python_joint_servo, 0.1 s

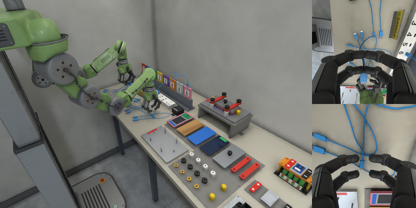R joints -19 26 9 70 131 132 149, 558 -33 845, 0 0 -100, 100 3 0, 17, tips 18 -16 131, 18 17 131, -18 18 131, -18 -18 131. L joints -5 -18 84 52 117 151 -51, 499 162 983, 6 0 -100, 99 11 5, 0, tips 18 6 131, 18 -4 131, -18 -8 131, -18 7 131. Torso joints 738. Base. Camera 28 -934 1557, 45 71 -54, 83 -56 -5
right.servo_j([-0.334, 0.450, 0.153, 1.224, 2.293, 2.303, 2.601])
right.gripper.move(0.017)
right.move_thumb(0.018, -0.016, 0.131)
right.move_index(0.018, 0.017, 0.131)
right.move_middle(-0.018, 0.018, 0.131)
right.move_ring(-0.018, -0.018, 0.131)
left.servo_j([-0.087, -0.315, 1.461, 0.900, 2.050, 2.632, -0.891])
left.gripper.move(0.000)
left.move_thumb(0.018, 0.006, 0.131)
left.move_index(0.018, -0.004, 0.131)
left.move_middle(-0.018, -0.008, 0.131)
left.move_ring(-0.018, 0.007, 0.131)
torso.move(0.738)
base.move(0.000, 0.000, 0.000)

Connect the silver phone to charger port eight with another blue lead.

right.servo_j([-0.354, 0.458, 0.124, 1.216, 2.337, 2.246, 2.690])
right.gripper.move(0.020)
right.move_thumb(0.018, -0.017, 0.131)
right.move_index(0.018, 0.016, 0.131)
right.move_middle(-0.018, 0.016, 0.130)
right.move_ring(-0.018, -0.016, 0.130)
left.move_thumb(0.018, -0.003, 0.125)
left.move_index(0.018, 0.009, 0.122)
left.move_middle(-0.018, 0.005, 0.123)
left.move_ring(-0.018, -0.006, 0.123)
